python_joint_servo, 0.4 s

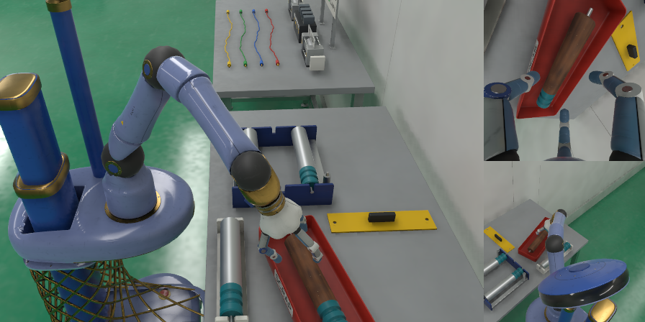R joints 20 25 -35 92 41 61 -80, 488 -324 138, 41 6 -91, 90 16 41, 86, tips 0 -51 147, 44 26 147, -44 26 147. Torso joints 453. Base. Camera 350 -1030 913, 2 80 -60, 100 -4 -2
arm.servo_j([0.346, 0.439, -0.619, 1.600, 0.720, 1.059, -1.389])
arm.gripper.move(0.086)
arm.move_thumb(0.000, -0.051, 0.147)
arm.move_index(0.044, 0.026, 0.147)
arm.move_middle(-0.044, 0.026, 0.147)
torso.move(0.453)
base.move(0.000, 0.000, 0.000)

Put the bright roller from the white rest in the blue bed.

arm.servo_j([0.435, 0.116, -0.647, 2.085, 0.835, 0.864, -1.658])
